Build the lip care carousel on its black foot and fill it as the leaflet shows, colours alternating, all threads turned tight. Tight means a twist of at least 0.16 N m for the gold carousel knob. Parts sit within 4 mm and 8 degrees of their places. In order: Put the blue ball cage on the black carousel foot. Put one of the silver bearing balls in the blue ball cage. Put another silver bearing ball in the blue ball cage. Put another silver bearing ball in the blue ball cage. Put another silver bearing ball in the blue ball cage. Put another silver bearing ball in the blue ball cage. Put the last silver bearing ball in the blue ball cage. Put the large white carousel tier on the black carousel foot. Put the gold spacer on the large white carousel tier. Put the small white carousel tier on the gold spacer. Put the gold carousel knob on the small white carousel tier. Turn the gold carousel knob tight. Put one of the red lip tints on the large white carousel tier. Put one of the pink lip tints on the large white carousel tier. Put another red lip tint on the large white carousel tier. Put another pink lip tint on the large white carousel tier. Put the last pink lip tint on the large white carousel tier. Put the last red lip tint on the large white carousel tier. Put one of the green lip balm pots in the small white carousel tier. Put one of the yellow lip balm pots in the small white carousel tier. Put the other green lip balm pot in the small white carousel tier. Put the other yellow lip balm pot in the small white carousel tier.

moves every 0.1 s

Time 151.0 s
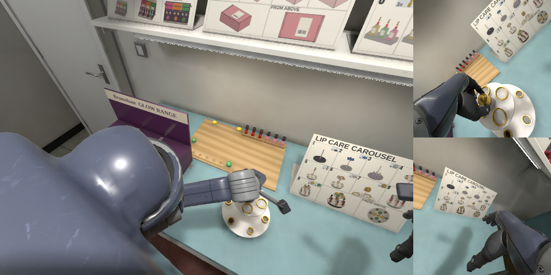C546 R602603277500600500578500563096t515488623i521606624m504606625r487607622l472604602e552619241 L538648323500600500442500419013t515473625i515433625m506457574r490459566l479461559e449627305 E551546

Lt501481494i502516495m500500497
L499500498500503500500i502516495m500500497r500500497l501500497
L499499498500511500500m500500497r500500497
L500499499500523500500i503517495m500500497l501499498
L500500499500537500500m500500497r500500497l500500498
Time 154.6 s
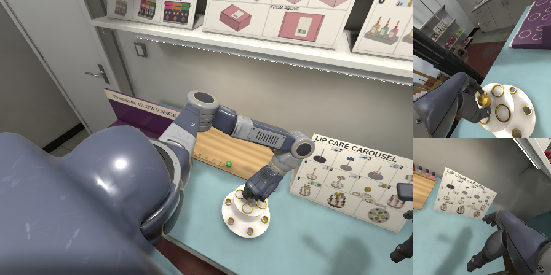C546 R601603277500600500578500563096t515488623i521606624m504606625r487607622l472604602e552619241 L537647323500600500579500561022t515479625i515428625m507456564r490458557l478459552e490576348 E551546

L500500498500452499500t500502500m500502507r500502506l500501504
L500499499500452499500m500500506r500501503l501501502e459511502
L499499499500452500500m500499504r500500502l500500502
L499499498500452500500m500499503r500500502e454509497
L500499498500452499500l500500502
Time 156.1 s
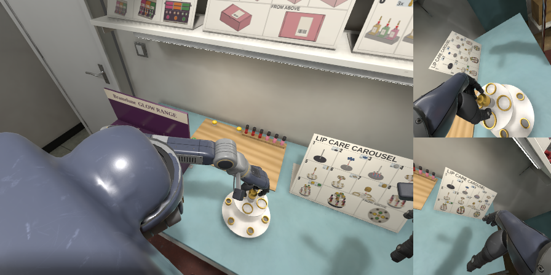C546 R602603277500600500578500563096t515488623i521606624m504606625r487607622l472604602e553619241 L537647322500600499400500490025t515481625i515426625m507457574r490460566l479461560e434595332 E551546

L500499500501454500500
L501499500501452501500
L500500499501458501500
L499500499500467501500
L499501499500481501500
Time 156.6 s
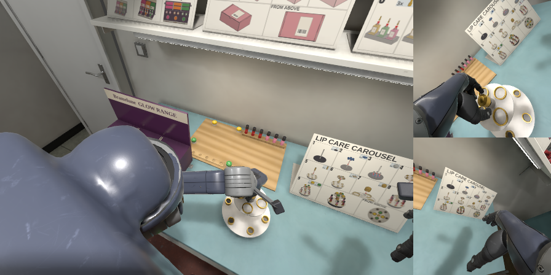C546 R602603277500600500578500563096t515488623i521606624m504606625r487607622l472604602e553619242 L538647323501600500437500423025t515481625i515426625m507457574r490460566l479461560e446620315 E551546

hold
hold
hold
L499500498
hold
Lt500494500i500505500
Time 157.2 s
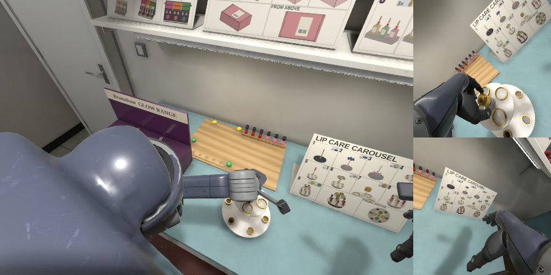C546 R602603277500600500578500563096t515488623i521606624m504606625r487607622l472604602e553619241 L538647323500600500441500419025t515481625i515426625m507457574r490460566l479461560e448621314 E551546

hold
hold
Lt500495500i500505500
Lt500495500
Lt500495500i500505500
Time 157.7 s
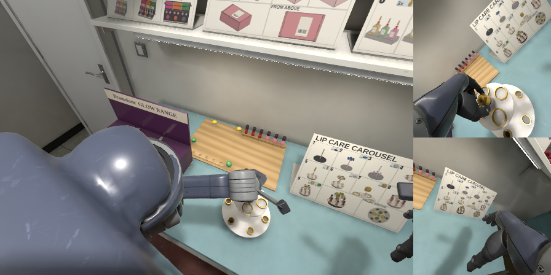C546 R602603277500600500578500563096t515488623i521606624m504606625r487607622l472604602e553619241 L538647323500600500441500419014t515474625i515432626m507457574r490460566l479461560e448621314 E551546

Lt500497499
Lt500490497i501510497m500500498r500500498l500500498
Lt501484495i502516495m500500497r500500497l501500497
Lt501483495i502517495m500500497
L499499499500503500500t502482495i503517495m500500497r500500497l501499497
L499499499500511500500m500500497r500500497
L500499499500523500500t501483495m500500497l500500498
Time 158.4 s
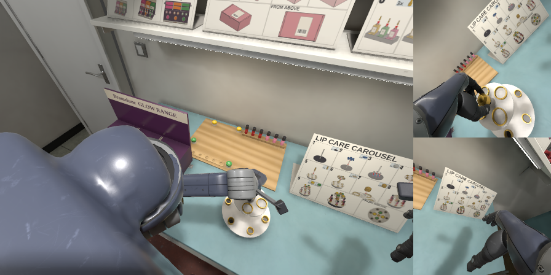C546 R602603277500600500578500563096t515488623i521606624m504606625r487607622l472604602e552619242 L538647323500600500435500424012t516472624i515434625m507456570r490460562l479460555e446620316 E551546

L500499499500537500500m500500497r500500497l500500498
L499500499500545500500
L499500498499547500500m500500497r500499497l500499498
L499500498499545500500
L499499499499542500500m500500497l500499498
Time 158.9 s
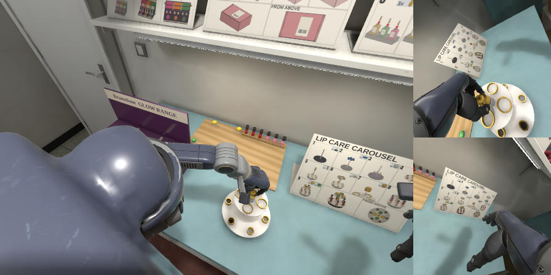C546 R602603277500600500578500563096t515488623i521606624m504606625r487607622l472604602e553619241 L538647323499600500401499485012t515472624i516433625m507456566r490459558l479460553e435594333 E551546

L500499499499539500500m500499498r500499498
L500500499500539499500
L500499499500540499500
L500499499499542500500m500499499r499498499l500499500
L500500499499546500500
